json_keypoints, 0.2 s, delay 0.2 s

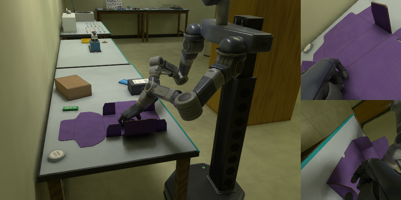R 355 -102 61, 34 1 -94, -2 100 0, 11, tips 18 28 107, 17 65 108, 6 43 74, -10 40 66, -21 39 60. L 502 53 -1, -1 -1 -100, -100 -2 1, 29, tips 16 -17 107, 16 -77 107, 6 -43 75, -10 -40 66, -21 -39 59. Base. Camera 677 1198 677, -22 -89 -41, -97 23 2
{"right": {"points": [314.1, -103.8, 173.9, 355.9, -118.0, 61.2, 355.1, -86.9, 61.3], "thumb": [17.5, 28.3, 106.6], "index": [17.4, 65.4, 107.7], "middle": [5.9, 43.5, 74.1], "ring": [-9.9, 40.1, 66.3], "little": [-21.5, 39.3, 59.9]}, "left": {"points": [502.4, 54.1, 118.9, 477.2, 52.9, -0.9, 525.9, 53.6, -1.3], "thumb": [15.6, -16.6, 106.6], "index": [16.4, -77.2, 107.0], "middle": [6.0, -43.4, 74.7], "ring": [-9.8, -40.1, 66.4], "little": [-21.0, -38.8, 59.3]}, "base": [0.0, 0.0, 0.000]}

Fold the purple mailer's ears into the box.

{"right": {"points": [313.6, -101.6, 165.7, 355.3, -113.1, 53.1, 354.7, -87.4, 53.1], "thumb": [17.5, 30.5, 105.7], "index": [18.4, 60.4, 107.7], "middle": [5.9, 43.6, 74.5], "ring": [-9.9, 40.2, 66.5], "little": [-21.3, 39.3, 60.1]}, "left": {"points": [502.5, 54.3, 111.3, 477.3, 53.1, -8.5, 525.9, 53.9, -8.9], "thumb": [16.1, -17.0, 106.2], "index": [16.4, -77.3, 107.1], "middle": [6.0, -43.9, 74.2], "ring": [-9.8, -40.2, 66.5], "little": [-21.3, -38.7, 59.9]}}
